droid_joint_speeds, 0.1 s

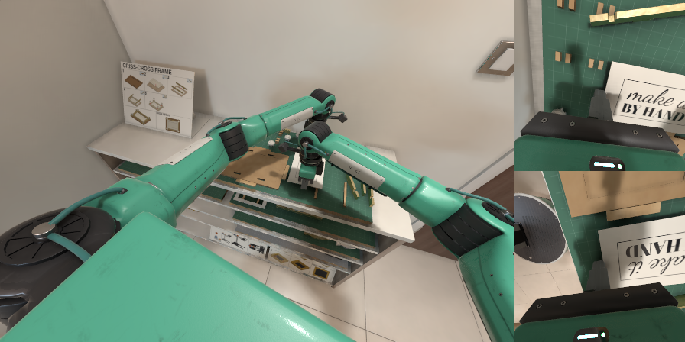R joints 74 3 -82 81 -107 98 -25, 567 88 848, -2 -6 -100, 98 19 -3, 0. L joints 73 12 -63 48 -117 91 -48, 790 131 850, 4 -5 -100, -98 -19 -3, 0. Torso joints 587. Base. Camera 126 40 1376, 59 33 -74, 48 -88 0

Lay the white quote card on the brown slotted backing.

[0.03, 0.06, 0.10, 0.07, 0.09, -0.02, -0.03, 1.00, 0.11, -0.06, -0.06, -0.07, -0.02, 0.15, 0.02, 1.00, 0.000, 0.000, 0.000, 0.00]
